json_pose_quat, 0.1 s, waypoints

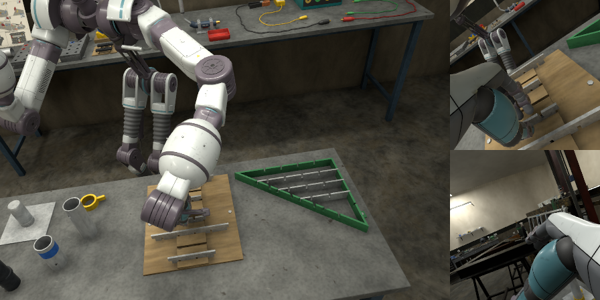R 659 30 487, 39 83 -41, 90 -24 38, 119, tips 21 -14 152, 30 130 154, 6 130 155. L 617 608 45, -7 -3 -100, 87 49 -8, 13, tips 21 -41 153, 34 -74 154, 9 -75 155. Base. Camera 1122 1021 890, -66 -32 -68, -37 92 -8
{"right": {"position": [0.659, 0.030, 0.487], "rotation": [0.188, -0.598, -0.589, -0.510], "gripper": 0.119, "thumb": [0.021, -0.014, 0.152], "index": [0.030, 0.130, 0.154], "middle": [0.006, 0.130, 0.155]}, "left": {"position": [0.617, 0.608, 0.045], "rotation": [0.022, -0.504, -0.863, 0.033], "gripper": 0.013, "thumb": [0.021, -0.041, 0.153], "index": [0.034, -0.074, 0.154], "middle": [0.009, -0.075, 0.155]}, "base": [0.000, 0.000, 0.000]}

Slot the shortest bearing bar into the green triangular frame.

{"right": {"rotation": [0.187, -0.599, -0.588, -0.510]}, "left": {"position": [0.617, 0.608, 0.036], "rotation": [0.018, -0.499, -0.866, 0.035], "index": [0.034, -0.073, 0.154], "middle": [0.009, -0.074, 0.155]}}
